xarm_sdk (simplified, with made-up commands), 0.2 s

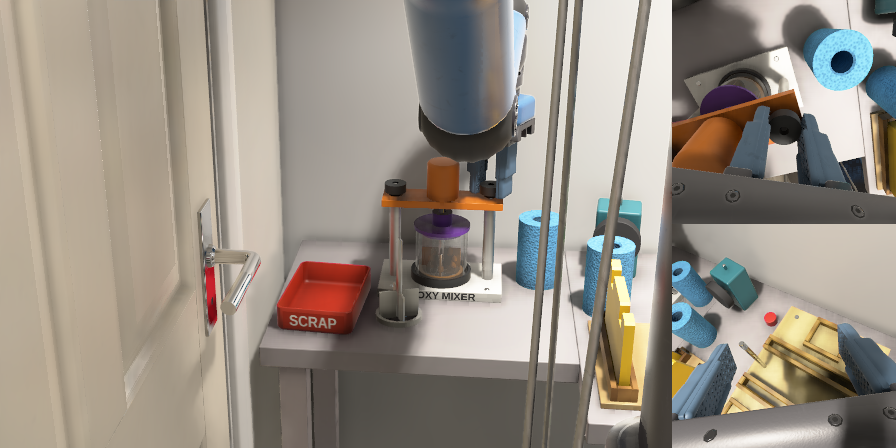R 581 -234 195, 60 49 -63, 63 -78 -1, 94. L 621 169 145, 0 0 -100, -46 -89 0, 28. Base. Camera -775 181 666, 91 13 -38, 13 -99 -1
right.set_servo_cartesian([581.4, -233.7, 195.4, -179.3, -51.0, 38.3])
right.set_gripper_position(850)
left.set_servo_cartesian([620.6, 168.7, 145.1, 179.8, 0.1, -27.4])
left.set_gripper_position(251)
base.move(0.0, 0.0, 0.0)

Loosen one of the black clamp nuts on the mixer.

right.set_servo_cartesian([580.8, -233.8, 195.7, -179.4, -51.1, 38.3])
left.set_servo_cartesian([620.8, 168.7, 148.7, 180.0, -0.3, -17.2])
left.set_gripper_position(0)
